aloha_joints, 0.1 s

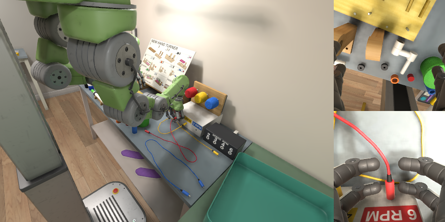R joints -21 18 32 45 139 124 71, 536 -9 30, -10 0 -100, 4 100 0, 21, tips 18 -18 131, 18 19 130, -18 19 131, -18 -19 131. L joints 16 -25 87 56 108 161 -158, 448 304 187, 0 0 -100, 34 -94 0, 126, tips 18 74 147, 18 -74 147, -18 -74 147, -18 74 147. Torso joints 745. Base. Camera -60 -540 635, 59 58 -56, 74 -67 7
[0.281, -0.444, 1.520, 0.973, 1.890, 2.816, -2.757, 1.00, 0.018, 0.074, 0.147, 0.018, -0.074, 0.147, -0.018, -0.074, 0.147, -0.018, 0.074, 0.147, -0.373, 0.322, 0.553, 0.780, 2.427, 2.162, 1.237, 0.17, 0.018, -0.018, 0.131, 0.018, 0.019, 0.130, -0.018, 0.019, 0.131, -0.018, -0.019, 0.131, 0.745, 0.000, 0.000, 0.000]

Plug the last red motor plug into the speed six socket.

[0.281, -0.446, 1.521, 0.974, 1.890, 2.816, -2.757, 1.00, 0.018, 0.074, 0.147, 0.018, -0.074, 0.147, -0.018, -0.074, 0.147, -0.018, 0.074, 0.147, -0.379, 0.266, 0.646, 0.800, 2.363, 2.259, 1.132, 0.17, 0.018, -0.018, 0.131, 0.018, 0.019, 0.130, -0.018, 0.019, 0.131, -0.018, -0.019, 0.131, 0.745, 0.000, 0.000, 0.000]
